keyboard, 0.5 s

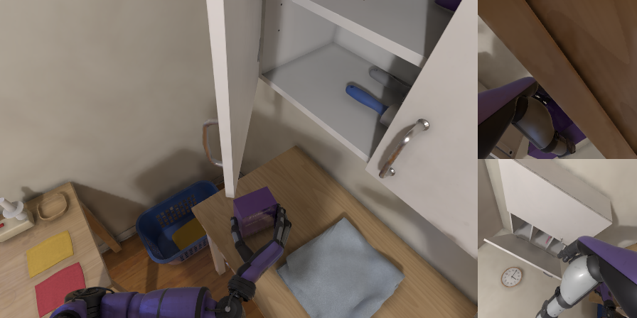R 146 307 -137, -77 -11 62, 62 6 78, 168, tips 26 -19 216, 37 182 218, 7 183 219, -22 184 213, -49 181 180. L 45 978 477, -21 0 98, -98 -1 -21, 141, tips 28 -6 219, 37 -178 220, 7 -168 220, -21 -169 213, -48 -170 185. Camera 1919, -1 79 62, 100 1 0

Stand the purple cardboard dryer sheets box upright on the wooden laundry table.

L> f1 z16 thumb -1 29 -1 index 1 -10 -3 middle 0 -15 0 ring 1 -12 -1 little 0 -7 -4
